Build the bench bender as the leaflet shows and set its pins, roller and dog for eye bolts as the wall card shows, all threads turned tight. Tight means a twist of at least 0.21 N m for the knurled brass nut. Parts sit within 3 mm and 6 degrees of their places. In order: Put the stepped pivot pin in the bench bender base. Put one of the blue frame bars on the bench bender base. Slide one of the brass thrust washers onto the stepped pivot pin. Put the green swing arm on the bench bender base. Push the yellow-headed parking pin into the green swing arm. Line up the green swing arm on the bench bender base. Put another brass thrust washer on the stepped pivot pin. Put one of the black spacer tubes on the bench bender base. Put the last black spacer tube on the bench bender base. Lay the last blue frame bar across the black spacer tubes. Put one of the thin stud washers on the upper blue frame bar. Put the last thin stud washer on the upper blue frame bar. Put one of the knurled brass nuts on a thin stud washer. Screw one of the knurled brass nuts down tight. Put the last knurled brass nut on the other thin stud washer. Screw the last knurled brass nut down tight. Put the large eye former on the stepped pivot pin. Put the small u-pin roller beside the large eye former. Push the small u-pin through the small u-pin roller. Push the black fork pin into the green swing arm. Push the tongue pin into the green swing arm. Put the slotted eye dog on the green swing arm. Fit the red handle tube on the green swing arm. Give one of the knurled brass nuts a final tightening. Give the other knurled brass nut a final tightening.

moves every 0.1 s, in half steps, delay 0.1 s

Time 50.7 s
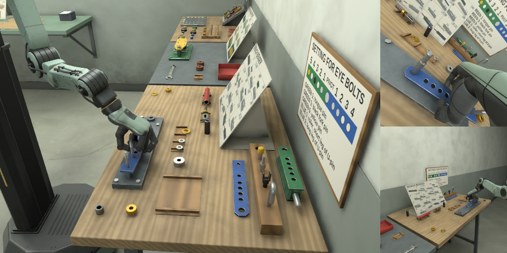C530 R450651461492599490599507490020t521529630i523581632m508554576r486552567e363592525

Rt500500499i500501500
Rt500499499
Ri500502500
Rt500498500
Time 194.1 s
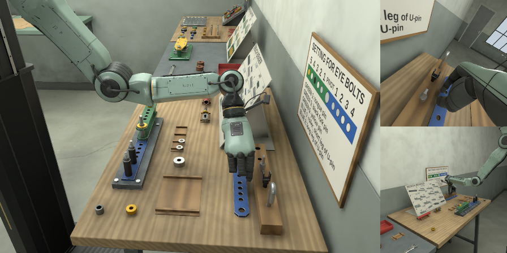C530 R536644428517599498490500400004t520539649i521573651m508552590r487549579e439588466

hold
hold
hold
R502516499
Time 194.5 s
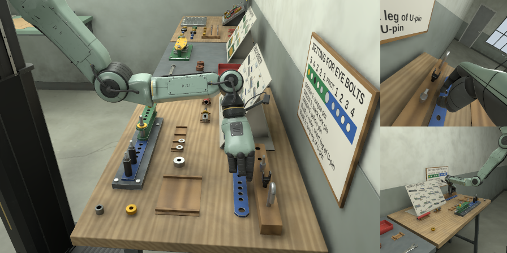C530 R536644428517599498490500400004t520539649i521573651m508552590r487549579e439588466

R504530500502500499500
R507532500
R506526498
R500520500
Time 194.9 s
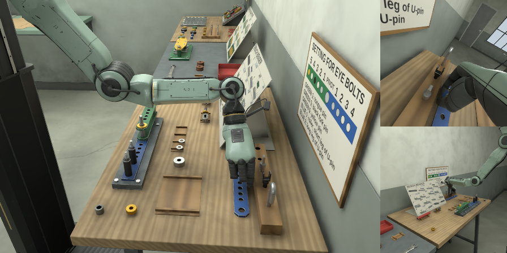C530 R537651428517598499491501400004t520539649i521573651m508552590r487549579e441587465

R496514500
R489506502
R484502501
R482502502t498500500
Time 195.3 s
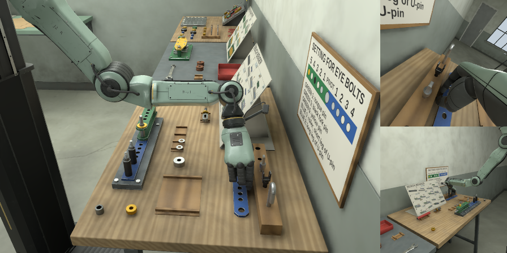C530 R536653428518598499490501400004t521539649i521573651m508552590r487549579e440588465

R479502501t497500500
R479502501i500500499
R479502501i499500499
R479502501t496500499
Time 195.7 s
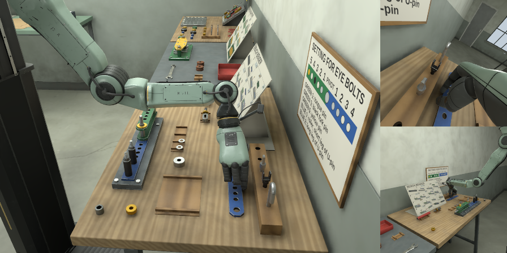C530 R532653429518598499490501400004t521539649i522572650m508552590r487549579e435591466

R481502500i499501500
R484502501
R487502501
Rt499502500i500499500m500500499
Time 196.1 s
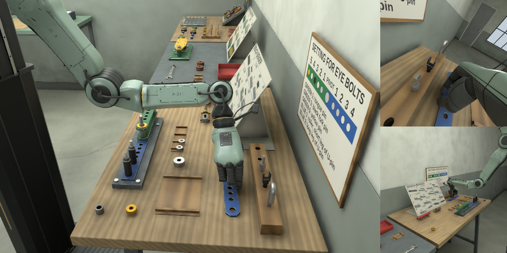C530 R529653429518598499491501400004t519539648i521572650m508552590r487549579e432593466

Rt501506499i501495499m500500497r500500498
Rt501510498i501492498m500499496r500500496
Ri501493498m500500496
Rt499495501i499505501m500500502r500500502
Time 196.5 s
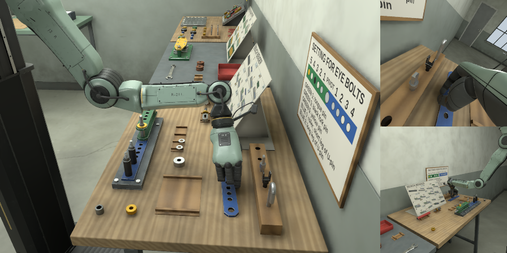C530 R528653429517598499490501400000t520547647i522565648m508552586r487549576e431593466

Rt499491502
R500496500i499507502
R503486501t499495501
R504476500t500498500
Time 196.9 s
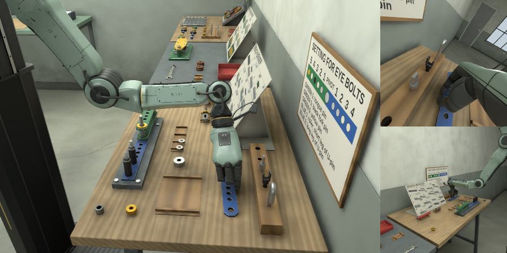C530 R529652429517598499490501400004t519539649i521573650m508552589r487549579e431593466

R504476500t500501500
R502484499t500501500
R502492499
hold
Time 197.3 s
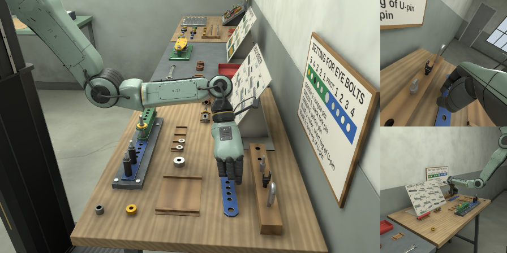C530 R529648429517598499490501400004t519539649i521573650m508552589r487549579e432593466

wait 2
Rt500495501i499508502
Rt500481503i498525503
Rt500462502i498533502
Rt500456498i499533499
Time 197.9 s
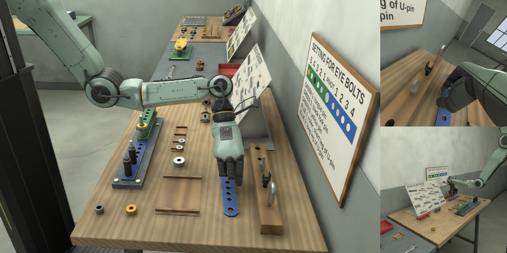C530 R529648429517598499490501400024t519528651i520589653m508552589r487549579e432593466

Ri500528496
Rt500482496
Ri500510497
Ri500506498
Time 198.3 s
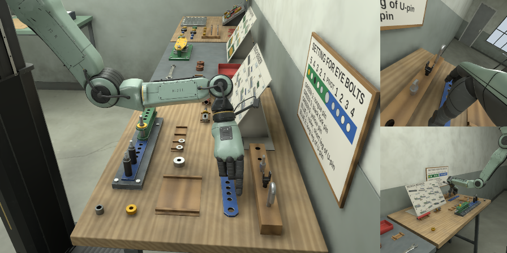C530 R529648429517598499490501400078t519489648i519620650m508552589r487549579e432593466

hold
R498498501500498500500t500501500i500498500
R498498501498490501500t500505501i500494501
R497498499498482501500t500508501i500492500
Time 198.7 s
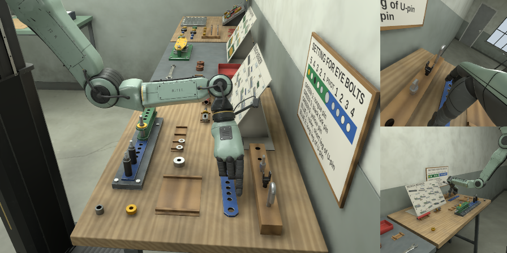C530 R529648429517598499492500400078t519488648i520619650m508552589r487549579e432593466

R496496498498474501500t500510501i500494499
R494494499497466502500t500510500
R496494500497464502500t500510500i500495499
R496496500498464504500t500511500i500492500
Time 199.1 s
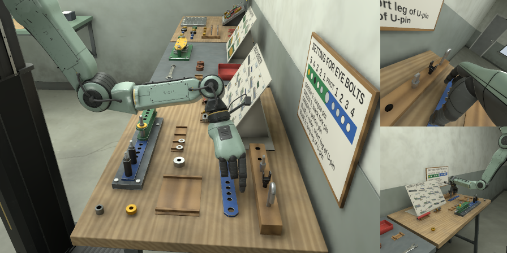C530 R528647429515599501515498401062t519500649i520610650m508552589r487549579e426596466

R494496499498464504500t500510499i500490496
R494494499497464502500t500510493i500489490
R493494500497464502500t501511486i501490485
R496494500497462502500t502510483
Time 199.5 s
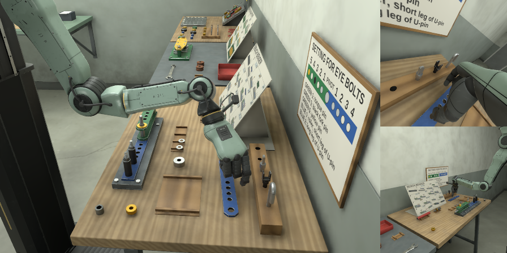C530 R527646429512599502542497409041t520514645i520596643m508552589r487549579e419599465

R496496500498462501500t501505490i501497492
R496494500498464501500t501503494i501497494
R496496500498464504500t501501497i501498496
R494494499498464504500
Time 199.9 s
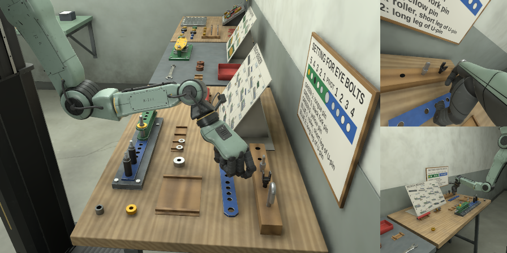C530 R526644429509600503569496428029t522522630i522589630m508552589r487549579e413601463

R494494499497464502500t500500498
R496496500497464502500t500500499
R496496500498464504500
R496494500498462504500
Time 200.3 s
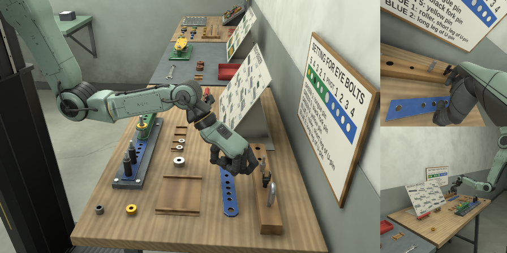C530 R525643429506600503585497447029t522523629i522590630m508552589r487549579e411602462

R496494500497462502500
R494494499497464502500
R494494499498466504500
R496496500499466503500
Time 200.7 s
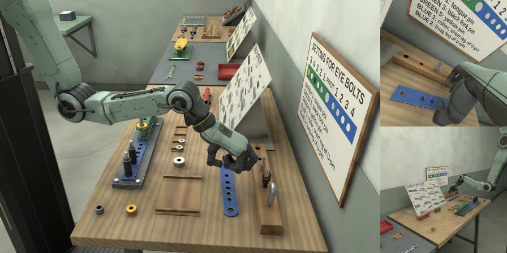C530 R523642429502600501597498476029t522523629i522590630m508552589r487549579e412601459

R496496500499470503500
R498496501499476503500
R498496501498484501500
R497500499498490501500
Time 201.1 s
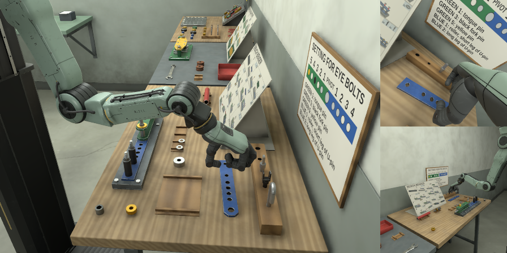C530 R523641429501600500600499495029t522523629i522590630m508552589r487549579e413600457

hold
R500500500
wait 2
R500504500
R500514500e502514499
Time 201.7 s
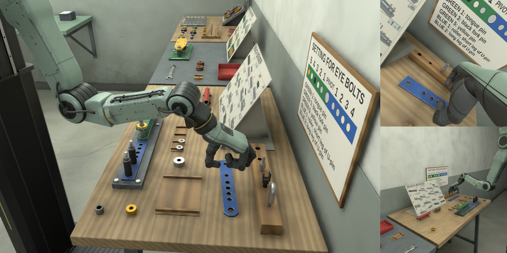C530 R522641429500600500600500497029t522523629i522590630m508552589r487549579e413600456

R500526500e502528499
R500526500e500528500
R500512500e500516500
hold
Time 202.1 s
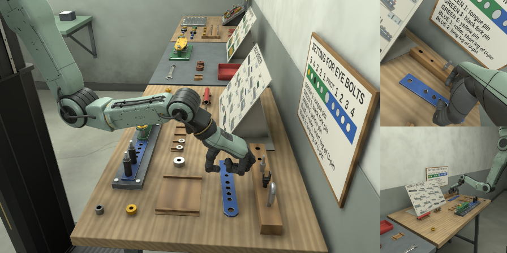C530 R522646429500600500600500497029t522523629i522590630m508552589r487549579e413605456

hold
hold
hold
R501512502
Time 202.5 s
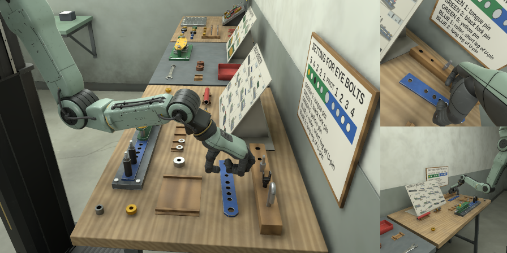C530 R522646429500600500600500497029t522523629i522590630m508552589r487549579e413605456

R501520502
R501518502501498502500
R501512502
R500508500
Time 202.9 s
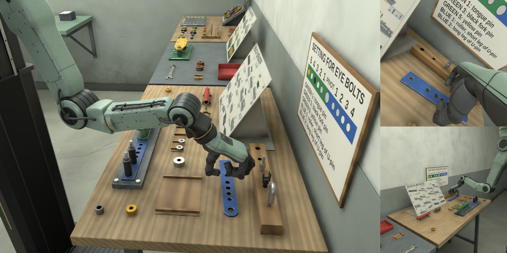C530 R523649429500600500600500498029t522523629i522590630m508552589r487549579e413605456

hold
hold
hold
hold
R500514500
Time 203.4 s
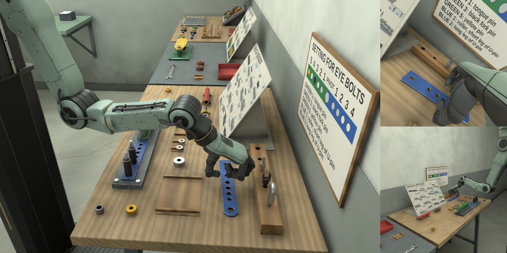C530 R523650429500600501600500498029t522523629i522590630m508552589r487549579e413605456

R499528498499502498500
R499530498
R500526500
R500520500
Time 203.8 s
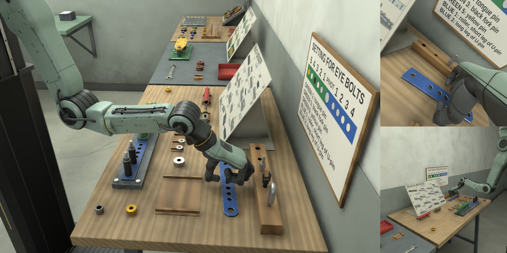C530 R523656429500600500600500497029t522523629i522590630m508552589r487549579e412606457

R500516500
hold
hold
hold
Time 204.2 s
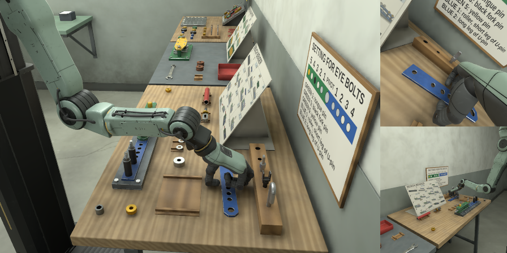C530 R523658429500600500600500497029t522523629i522590630m508552589r487549579e412606457

R500502500
R500504500
Rt500503500i500497500
Rt500505500i500495500
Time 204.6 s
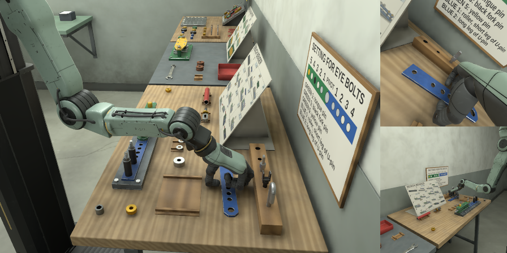C530 R523659429500600500600500497029t522523629i522589630m508552589r487549579e412606457

hold
Rt500504500i500495500
Rt500499500i500496501
Rt500498500i500496501
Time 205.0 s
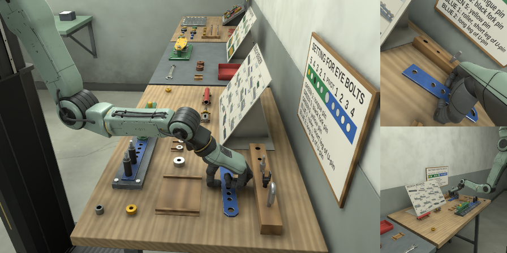C530 R523659429500600500600500497022t522527629i523584630m508552589r487549579e412606457

R500502500t500503499i500497499
Rt501512496i502489495m500500497r500500497
R498504501t502520493i503482491m500500496
Rt502521493i504481491r500500496
R500504500t502523492i504479490m500500496r500500497
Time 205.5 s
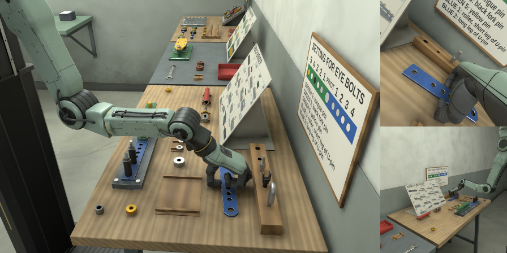C530 R523659429500600500600500497020t522528628i523582630m508552587r487549577e412606457

Rm500500496r500500497
Rr500500497
Ri504478490m500500496r500501497
hold
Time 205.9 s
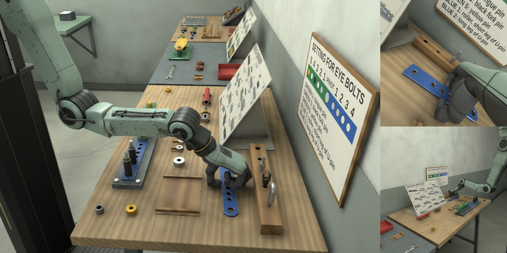C530 R522659429500600500600500497019t522529629i523582630m508552582r487549573e412606457

Rm500500496r500501497
hold
Rm500501497r500501497
hold
